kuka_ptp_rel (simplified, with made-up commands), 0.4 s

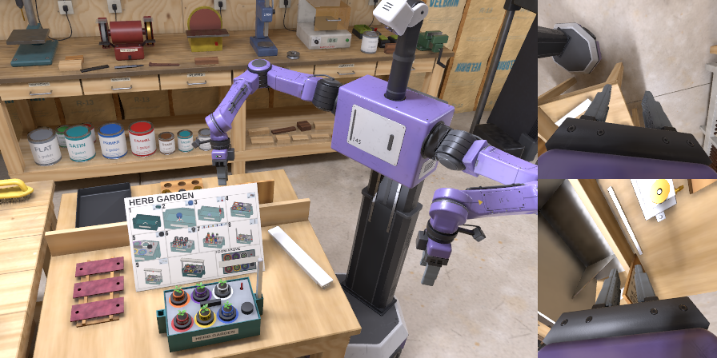R joints 105 83 66 110 -59 -84 -83, 462 -367 203, 10 19 -98, -73 -65 -20, 28. L joints 142 81 46 114 -42 -115 10, 430 386 313, 0 0 -100, 85 53 0, 54. Torso joints 840. Base. Camera 1294 637 1152, -59 -56 -59, -71 71 4

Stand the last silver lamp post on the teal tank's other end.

R: PTP_REL {A1 -10.38, A2 -3.39, A3 -0.74, A4 -3.87, A5 -7.75, A6 13.43, A7 -18.16}
L: PTP_REL {A1 0.79, A2 -0.05, A3 -0.82, A4 0.05, A5 0.02, A6 0.14, A7 -0.10}
